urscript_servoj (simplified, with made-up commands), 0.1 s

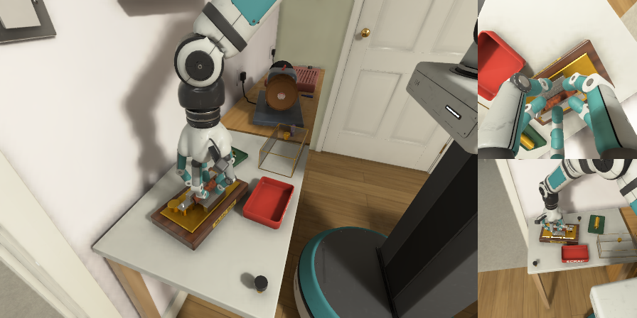R joints -27 49 87 1 44 43, 599 272 113, -1 1 -100, 95 -30 -1, 35, tips 0 -25 147, 25 -8 147, 15 20 146, -15 21 147, -24 -8 147. Torso joints 720. Camera 447 606 443, 20 -78 -59, -96 -27 2
servoj([-0.4628, 0.8562, 1.5127, 0.0122, 0.7729, 0.7572])
rq_move(199)
set_thumb([0.000, -0.025, 0.147])
set_index([0.025, -0.008, 0.147])
set_middle([0.015, 0.020, 0.146])
set_ring([-0.015, 0.021, 0.147])
set_little([-0.024, -0.008, 0.147])
set_torso([0.720])

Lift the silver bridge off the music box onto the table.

servoj([-0.4121, 0.8810, 1.4541, 0.0059, 0.8056, 0.7110])
set_middle([0.015, 0.021, 0.146])
set_ring([-0.016, 0.022, 0.147])
set_little([-0.024, -0.007, 0.147])
